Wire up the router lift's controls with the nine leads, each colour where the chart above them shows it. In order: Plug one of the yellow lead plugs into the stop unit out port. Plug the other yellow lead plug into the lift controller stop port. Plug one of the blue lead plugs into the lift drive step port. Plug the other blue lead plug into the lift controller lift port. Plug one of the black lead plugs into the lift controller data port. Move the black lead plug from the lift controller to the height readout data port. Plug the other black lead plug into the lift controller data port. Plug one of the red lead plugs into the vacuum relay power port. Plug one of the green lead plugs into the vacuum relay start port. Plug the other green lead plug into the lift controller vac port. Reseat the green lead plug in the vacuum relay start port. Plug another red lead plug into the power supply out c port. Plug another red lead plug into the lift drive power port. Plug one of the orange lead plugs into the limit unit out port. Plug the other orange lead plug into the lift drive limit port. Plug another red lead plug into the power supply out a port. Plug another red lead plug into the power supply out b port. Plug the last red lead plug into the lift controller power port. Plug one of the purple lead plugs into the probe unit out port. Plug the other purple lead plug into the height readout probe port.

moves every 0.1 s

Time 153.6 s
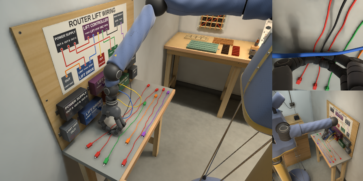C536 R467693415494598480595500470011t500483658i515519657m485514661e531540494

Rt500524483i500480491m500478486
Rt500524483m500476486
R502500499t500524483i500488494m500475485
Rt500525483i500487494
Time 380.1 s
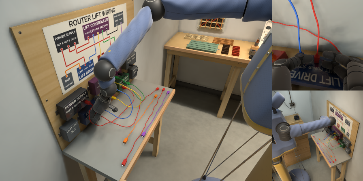C536 R449672425466590528455510411024t500476658i515523660m485523660e527544484

R505491496
R507487494e499493499
R509484493e499490500
R509484492e499491500
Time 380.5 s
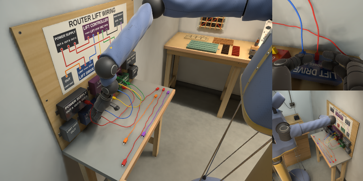C536 R452667424466590528455510411024t500476658i515523660m485523660e526540485

R507487494
R505492495
hold
R501498499m500500501
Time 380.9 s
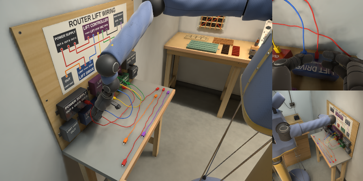C536 R453664422466590528455510411024t500476658i515523660m485523660e526538485

hold
hold
hold
R503501492500497500500
R506504485499493499500
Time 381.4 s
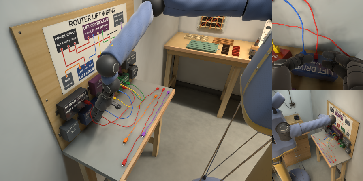C536 R454665421466590527457510410024t500476659i515523660m485523660e526538484

R510509476499488498500
R512512469498484498500
R514514465498481498500
R514514465498480498500e500506498
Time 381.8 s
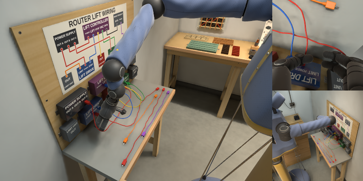C536 R459670408464592516480509402024t500476659i515523660m485522660e526541484

R515513463499480498500m500500499
R516513462499480497500
R521515458500479497500m500505500
R524517454502478498500m500511501
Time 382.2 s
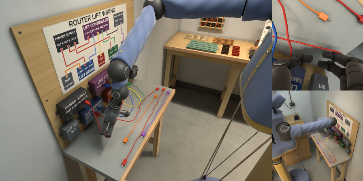C536 R463674398465594498504500400015t500476659i515520659m485509657e528543488

R529519448506476499500i500502501m500516502e488508469
R534520442509475500500i500505503m500522504e483506457
R500498497501501500500t500504500i500504504m500525506e502502504 B500500500
Rm500510503
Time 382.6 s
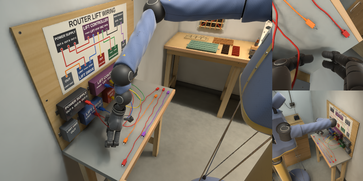C536 R466675390469594489516494401023t500478659i515521661m485526661e528547488

Ri500498500m500496500
Rm500493499
Rm500494499
hold
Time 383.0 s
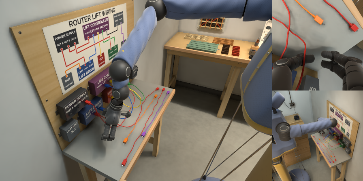C536 R465675394468594491514496401017t500480659i515519660m485520660e530545492

Rm500498500
hold
hold
hold
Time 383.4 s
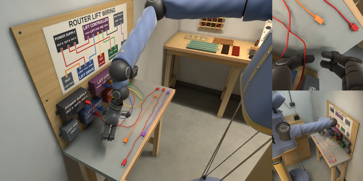C536 R464674394467594492514496401016t500480659i515519660m485519660e530544491

hold
hold
hold
hold
hold
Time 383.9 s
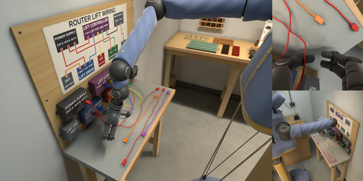C536 R464675394467594492513496401016t500480659i515519660m485519660e530544492

hold
Rt500496500i500503500m500504500
Rt500488500i500512500m500512500
Rt500483503i500520506m500520506
Rt500482511i500521514m500521514
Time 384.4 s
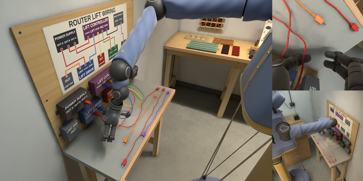C536 R464675394467594492513496401043t500467660i515533664m485533664e530544492

Rt500485514
Ri500508508m500508508
Ri500502502
Rt500499501
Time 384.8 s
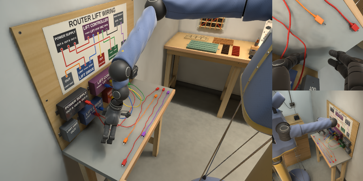C536 R464675394467594492513496401067t500455674i515544675m485545674e530544492

hold
hold
Rt500499500
R501498498
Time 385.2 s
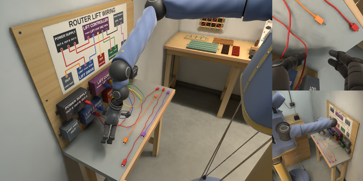C536 R464674394467594492513496401067t500454673i515544674m485545675e530544492

R501497498
R500497499
R500497499
hold
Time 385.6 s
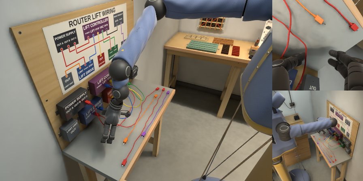C536 R464674394467594492513496401068t500454674i515544674m485545675e530544492

R501497499
hold
R501497499
hold
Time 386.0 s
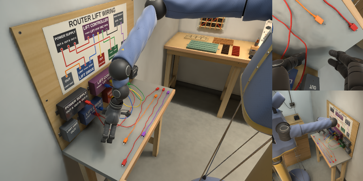C536 R465673394467594492513496401068t500454674i515544674m485545675e530544492

R500497498
hold
R500497499
R501494499501500500500
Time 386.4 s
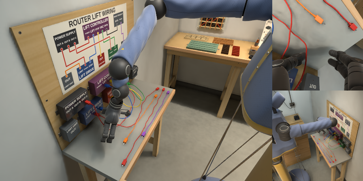C536 R464672394467594492513496401068t500454674i515544674m485545675e530543492

R501490499502500499500
R501483498504500498500
R500476498506500497500
R499471497508501497500e488473478
